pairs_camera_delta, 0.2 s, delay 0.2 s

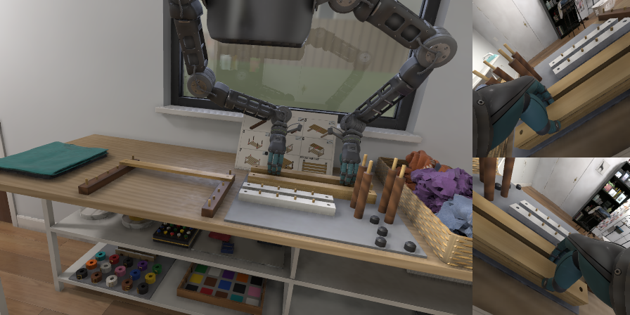R 165 48 1097, -7 95 30, -21 28 -94, 35, tips 15 22 124, 21 71 125, 4 72 125, -13 72 122. L 408 81 1052, -8 95 30, 22 -27 94, 35, tips 15 -22 124, 21 -72 125, 4 -72 125, -12 -72 122. Base. Camera 426, 8 -95 -31

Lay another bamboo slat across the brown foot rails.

R: position x=-37 y=-21 z=+1 rotation rx=+0.0 ry=+0.1 rz=+0.0 grip=-15 thumb thumb_x=+2 thumb_y=+22 thumb_z=-6 index index_x=+0 index_y=-12 index_z=-3 middle middle_x=+0 middle_y=-7 middle_z=-2 ring ring_x=+0 ring_y=-3 ring_z=-1 | L: position x=-37 y=-21 z=+2 rotation rx=+0.0 ry=-0.1 rz=+0.0 grip=-15 thumb thumb_x=+2 thumb_y=-20 thumb_z=-5 index index_x=+0 index_y=+11 index_z=-2 middle middle_x=+0 middle_y=+7 middle_z=-2 ring ring_x=+0 ring_y=+3 ring_z=-1 | base forward=+0 left=+0 turn_left=+0.0
